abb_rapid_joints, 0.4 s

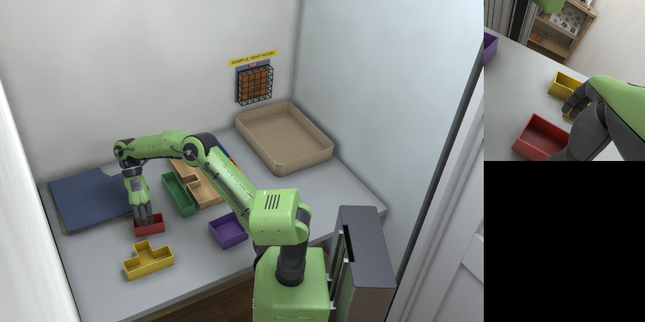R joints -52 139 59 93 47, 475 -407 82, -7 0 -100, -29 96 2, 66, tips 15 7 125, 21 87 125, 4 87 125, -13 89 122. Torso joints 495. Base. Camera 177 736 1305, -1 -76 -65, -100 -1 2
MoveAbsJ [-52.1,139.4,59.1,92.6,46.8], vmax, fine, tool0;
g_MoveTo 65.7;
Set_thumb [15.0,6.5,124.6];
Set_index [20.7,87.4,125.4];
Set_middle [4.0,87.1,125.4];
Set_ring [-12.9,88.5,121.7];
Set_torso [495.2];
Set_base [0.0,0.0,0.0];

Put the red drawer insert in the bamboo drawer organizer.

MoveAbsJ [-54.2,139.0,59.8,90.3,45.5], vmax, fine, tool0;
g_MoveTo 65.9;
Set_thumb [15.1,6.3,124.6];
Set_index [20.7,87.8,125.4];
Set_middle [4.0,87.7,125.4];
Set_ring [-12.9,88.3,121.7];
Set_base [0.1,0.0,-0.1];
